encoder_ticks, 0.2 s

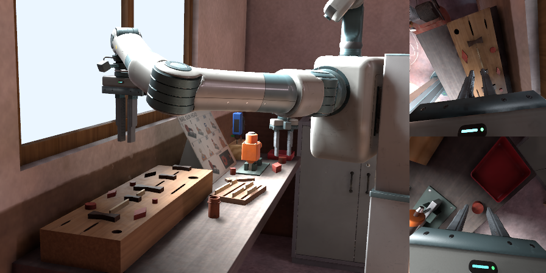R joints 73 72 -84 65 -90 78 -147, 548 -716 48, 0 0 -100, -65 -76 0, 54. L joints 95 70 -77 107 97 -106 -47, 521 459 288, 0 0 -100, 100 10 0, 21. Torso joints 689. Base. Camera -373 1515 528, 51 -84 -17, -85 -52 2
2874,2872,1088,2784,1024,2934,374,54,3134,2849,1171,3266,3152,839,1517,21,689,0,0,2048

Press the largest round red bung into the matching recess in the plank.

2857,2866,1086,2776,1027,2913,372,54,3134,2849,1171,3266,3152,839,1517,21,689,0,0,2048
